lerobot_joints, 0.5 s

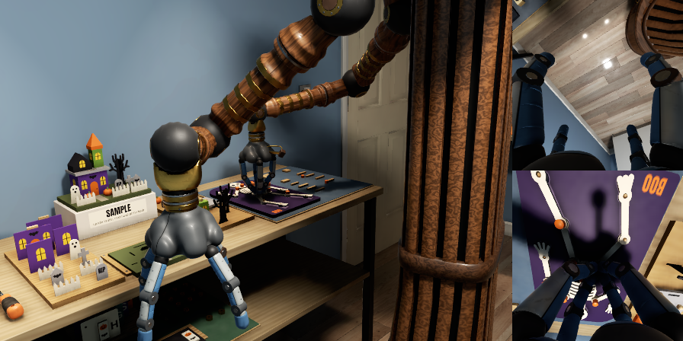R joints 54 62 -107 105 58 -82 17, 591 -208 56, 0 0 -100, 77 64 0, 6, tips 0 -12 180, 13 0 180, 0 14 180, -13 0 180. L joints -2 51 105 127 -50 -102 -35, 217 619 127, 0 0 -100, 0 -100 0, 195, tips 0 110 179, 110 0 179, 0 -110 179, -110 0 179. Torso joints 480. Base. Camera -286 1164 559, 52 -81 -26, -85 -53 -4
{"right_j1.pos": 54.4, "right_j2.pos": 61.6, "right_j3.pos": -107.3, "right_j4.pos": 105.3, "right_j5.pos": 57.7, "right_j6.pos": -82.5, "right_j7.pos": 17.4, "right_grip.pos": 3, "right_thumb_x.pos": 0.0, "right_thumb_y.pos": -11.9, "right_thumb_z.pos": 179.9, "right_index_x.pos": 12.7, "right_index_y.pos": 0.1, "right_index_z.pos": 180.4, "right_middle_x.pos": -0.4, "right_middle_y.pos": 13.5, "right_middle_z.pos": 179.8, "right_ring_x.pos": -13.1, "right_ring_y.pos": 0.3, "right_ring_z.pos": 180.1, "left_j1.pos": -2.4, "left_j2.pos": 51.4, "left_j3.pos": 105.3, "left_j4.pos": 126.7, "left_j5.pos": -50.3, "left_j6.pos": -102.0, "left_j7.pos": -35.4, "left_grip.pos": 100, "left_thumb_x.pos": 0.0, "left_thumb_y.pos": 109.7, "left_thumb_z.pos": 178.8, "left_index_x.pos": 109.7, "left_index_y.pos": 0.0, "left_index_z.pos": 178.8, "left_middle_x.pos": 0.0, "left_middle_y.pos": -109.8, "left_middle_z.pos": 178.8, "left_ring_x.pos": -109.8, "left_ring_y.pos": 0.0, "left_ring_z.pos": 178.8, "t1.pos": 480.5, "forward.pos": 0.0, "left.pos": 0.0, "turn_left.pos": 0.0}

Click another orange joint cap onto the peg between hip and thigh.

{"right_j1.pos": 54.0, "right_j2.pos": 61.0, "right_j3.pos": -108.4, "right_j4.pos": 103.4, "right_j5.pos": 57.2, "right_j6.pos": -80.8, "right_j7.pos": 16.8, "right_grip.pos": 0, "right_thumb_x.pos": 0.0, "right_thumb_y.pos": -5.6, "right_thumb_z.pos": 176.1, "right_index_x.pos": 3.3, "right_index_y.pos": 0.2, "right_index_z.pos": 174.5, "right_middle_x.pos": -0.4, "right_middle_y.pos": 5.3, "right_middle_z.pos": 174.9, "right_ring_x.pos": -4.7, "right_ring_y.pos": 0.3, "right_ring_z.pos": 174.3, "left_j1.pos": -2.7, "left_j2.pos": 51.4, "left_j3.pos": 105.4, "left_j4.pos": 126.6, "left_j5.pos": -50.4, "left_j6.pos": -101.8, "left_j7.pos": -35.1, "left_grip.pos": 100, "left_thumb_x.pos": 0.0, "left_thumb_y.pos": 109.7, "left_thumb_z.pos": 178.8, "left_index_x.pos": 109.7, "left_index_y.pos": 0.0, "left_index_z.pos": 178.8, "left_middle_x.pos": 0.0, "left_middle_y.pos": -109.8, "left_middle_z.pos": 178.8, "left_ring_x.pos": -109.8, "left_ring_y.pos": 0.0, "left_ring_z.pos": 178.8, "t1.pos": 480.7, "forward.pos": 0.0, "left.pos": -0.1, "turn_left.pos": 0.0}
